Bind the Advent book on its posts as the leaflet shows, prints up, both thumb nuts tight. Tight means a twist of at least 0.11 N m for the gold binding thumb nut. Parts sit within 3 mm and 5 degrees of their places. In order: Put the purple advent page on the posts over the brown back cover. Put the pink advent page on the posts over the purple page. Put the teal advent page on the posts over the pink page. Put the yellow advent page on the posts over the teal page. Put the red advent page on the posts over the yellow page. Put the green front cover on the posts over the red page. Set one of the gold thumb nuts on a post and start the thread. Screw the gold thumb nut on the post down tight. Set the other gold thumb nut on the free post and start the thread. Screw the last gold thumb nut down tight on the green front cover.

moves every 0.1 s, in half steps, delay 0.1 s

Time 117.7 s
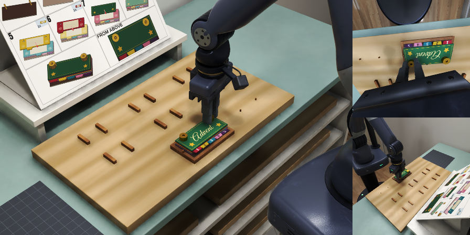C540 R519699487500600500437500422017e558571458

R503500500501608502500
R503498500501606502500
R503498500500606503500
R503498500498604501500
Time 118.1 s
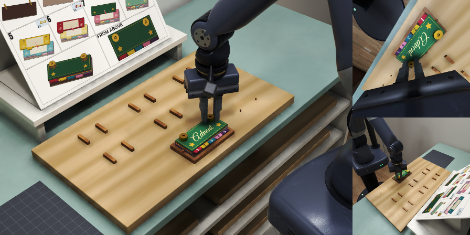C540 R520699487500600500400500500017e558571458

R502500499498606501500
R502500499500606500500
R503500500501606502500
R503498500501606502500
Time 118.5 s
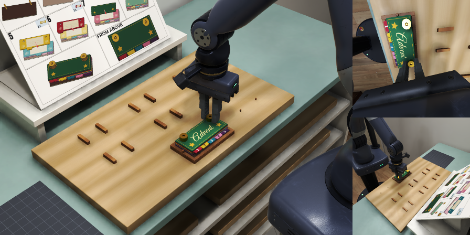C540 R520699487500600500423500563017e558571458

R503498500498606501500
R503500500498606501500
R503500500500606500500
R502500499500604500500
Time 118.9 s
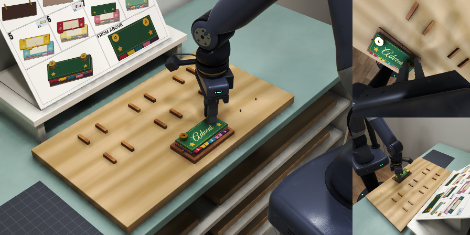C540 R520699487500600500491500600017e558571458

R500500500500598500510
R501498502501562502508
R503498500
hold
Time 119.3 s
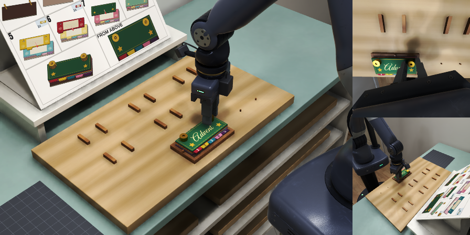C540 R519699487500600500546500589025e558571458

R502500499500492500500
R500500500500456500500
R500498500499418498500
R501498502499398498500
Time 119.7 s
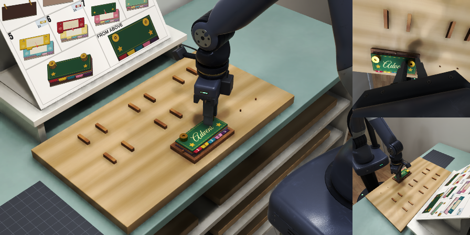C540 R519699487500600500525500597025e558571458

R503500500500396500500
R503500500500394500500
R502498499500394500500
R502498499500396500500
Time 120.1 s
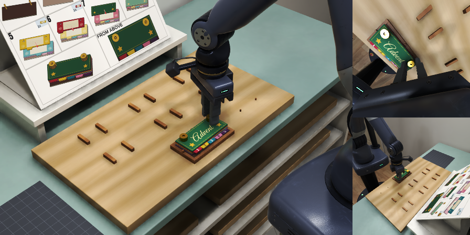C540 R520699487500600500450500586025e558571458

R502500499502396499500
R501500502502394499500
R501500502500392500500
R503498500500394500500
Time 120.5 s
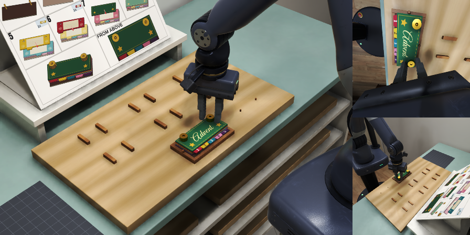C540 R519699487500600500403500525025e558571458

R502498499500396500500
R502498499502394499500
R502500499500396497500
R502500499500394497500
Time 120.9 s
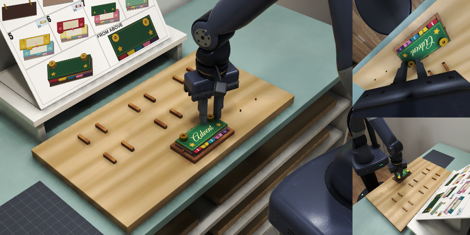C540 R520699487500600500414500449025e558571458

R501500502500394500500
R503498500500394500500
R503498500500396500500
R502498499500394500500
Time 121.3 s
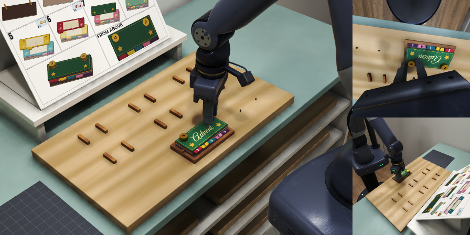C540 R520699487500600500484500401025e558571458

R502500499502394499500
R502500499502394499500
R501500502502394499500
R501498502499394498500
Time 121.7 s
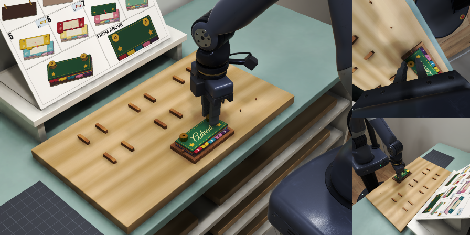C540 R520699487500600500559500419025e558571458

R503498500499396498500
R503500500500394500500
R502500499500394500500
R502498499502394499500
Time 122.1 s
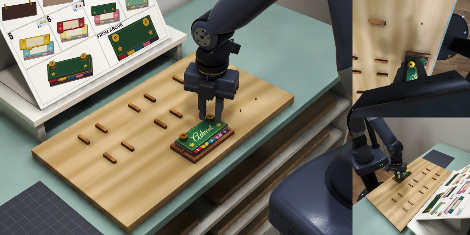C540 R520699487500600500597500475025e558571458

R500498500502394499500
R501500502500396500500
R503500500500402500500
R503498500500438500500
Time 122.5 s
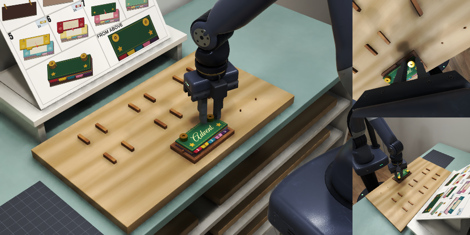C540 R520699487500600500582500557025e558571458

R502498499500476500500
hold
R502500499500500500489
hold
hold
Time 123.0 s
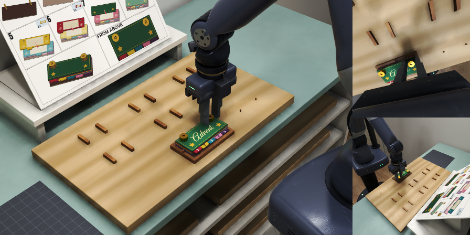C540 R520699487500600500575500566025e558571458

hold
hold
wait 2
R501498502500500500496
hold
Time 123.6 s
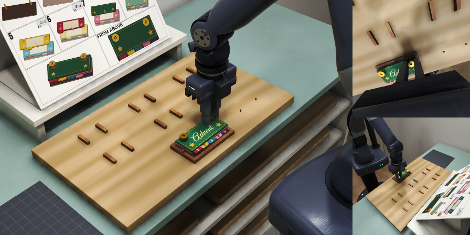C540 R520699487500600500576500566017e558571458

hold
hold
R503500500501544502500
R503500500501588502500
R503498500498604501500
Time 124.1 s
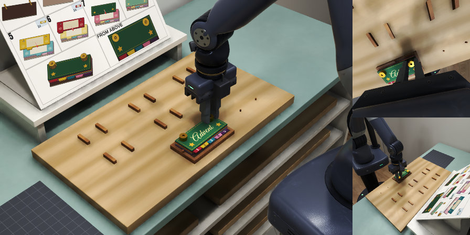C540 R519699487500600500588500547017e558571458

R503498500498604501500
R503500500500604500500
R502500499500606500500
R503500500500606500500
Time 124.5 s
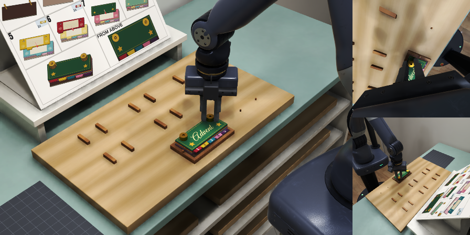C540 R519699487500600500598500481017e558571458

R503498500501608502500
R503498500501606502500
R503500500500606503500
R503500500498606501500
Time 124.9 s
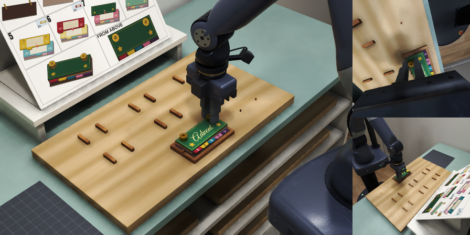C540 R519699487500600500548500412017e558571458

R503500500498606501500
R503500500500604500500
R503500500500604500500
R503498500500606500500
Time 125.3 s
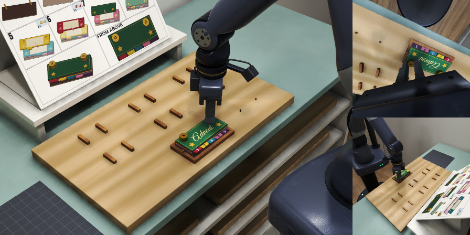C540 R519699487500600500472500404017e558571458

R503498500500606500500
R503498500500604503500
R503500500500606503500
R503500500500606500500
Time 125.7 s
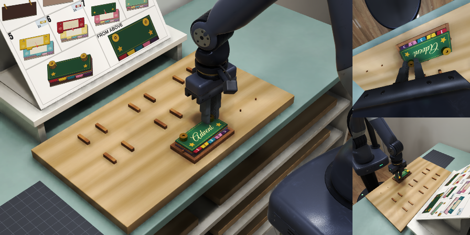C540 R519699487500600500417500444017e558571458

R503500500500606500500
R502498499501604502500
R503498500500606503500
R503500500498606501500
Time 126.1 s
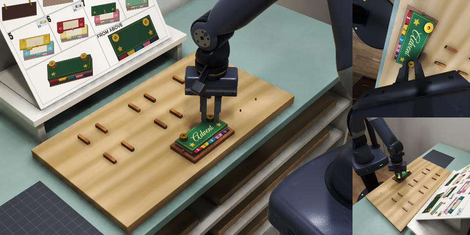C540 R520699487500600501404500528017e558571458

R503500500498606501500
R502500499500604500500
R503498500501606502500
R503498500501606502500
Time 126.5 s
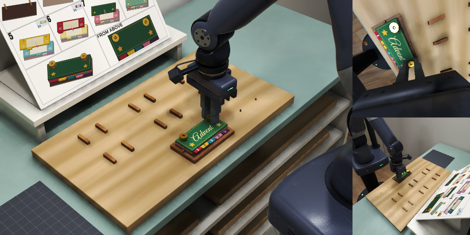C540 R520700487500600500452500587017e558571458

R503500500500608500500
R503500500498604501500
R503500500501598502510
R503500500500562500508
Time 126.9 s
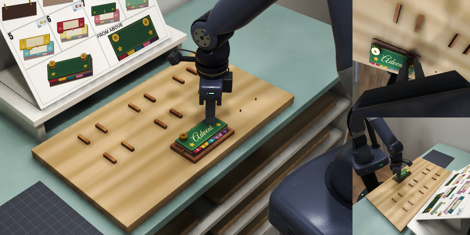C540 R520700487500600500519500598017e558571458

R500498500500524500500
hold
R502498499500492500500
R503500500500456500500
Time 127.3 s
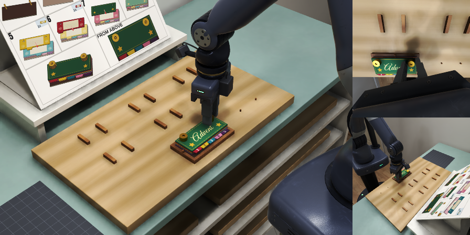C540 R519699487500600500545500589025e558571458

R503500500500418500500
R502500499500398500500
R502498499500396500500
R501498502502396499500
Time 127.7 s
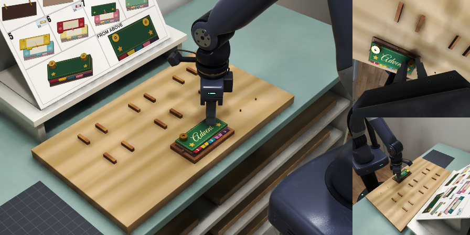C540 R520700487500600500496500600025e558571458

R501500502502396499500
R502500499500396500500
R502498499500396500500
R503498500500396500500
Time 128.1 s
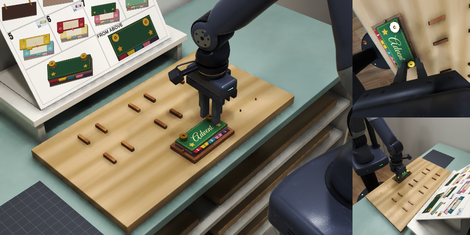C540 R520700487500600500427500569025e558571458

R501500502502398499500
R503500500500396497500
R502498499499396498500
R502498499500394500500
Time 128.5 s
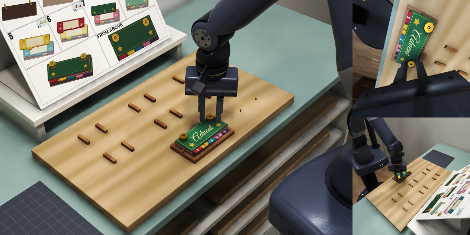C540 R520700487500600500401500489025e558571458

R500500500500396500500
R502500499502396499500
R503498500502396499500
R503498500500396500500
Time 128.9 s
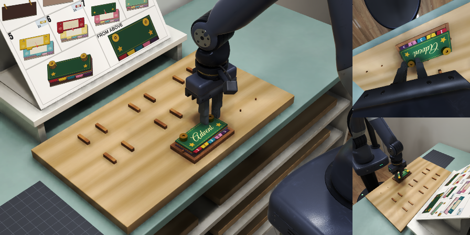C540 R519700487500600500430500429025e558571458

R501500502499394498500
R500500500500396497500
R502498499502398499500
R503498500500396500500
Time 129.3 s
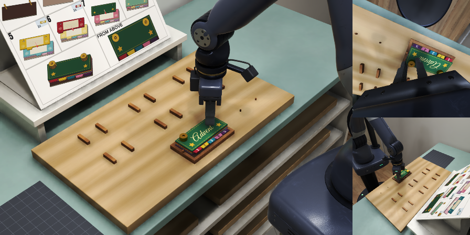C540 R519700487500600500499500400025e557572458

R503500500500402500500
R502500499500438500500
R502500499500478500500
hold
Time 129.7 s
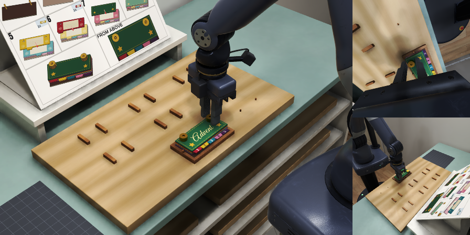C540 R520700487500600500560500420025e558571458

R501498502500500500485
hold
hold
hold
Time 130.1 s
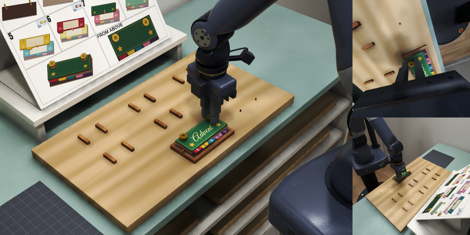C540 R520700487500600500561500421017e558571458

hold
hold
R502500499500546500500
R502500499500592500500
R502500499500612503500
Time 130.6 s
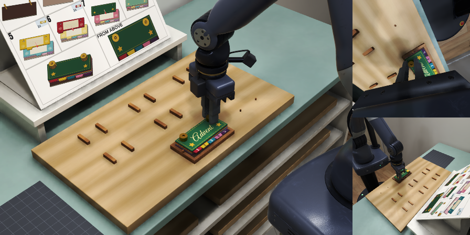C540 R520700487500600500542500409017e558571458

R502500499500612503500
R503500500500612500500
R503500500500612500500
R503500500498612501500
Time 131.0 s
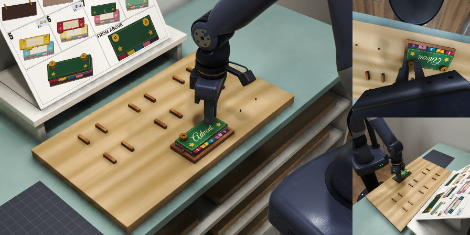C540 R520700487500600500451500413017e558571458

R503500500500612503500
R503500500500612500500
R502500499500612500500
R503500500500610503500
